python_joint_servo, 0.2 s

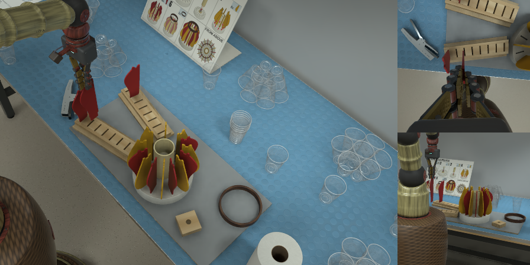R joints -36 -25 76 62 0 67 9, 438 298 1112, -1 0 -100, 44 -90 0, 3. Torso joints 278. Base. Camera 293 -597 2096, 32 49 -81, 90 -44 9
arm.servo_j([-0.626, -0.432, 1.327, 1.088, 0.003, 1.162, 0.164])
arm.gripper.move(0.003)
torso.move(0.278)
base.move(0.000, 0.000, 0.000)

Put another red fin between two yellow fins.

arm.servo_j([-0.507, -0.466, 1.324, 1.102, 0.004, 1.185, 0.350])
arm.gripper.move(0.000)
torso.move(0.280)
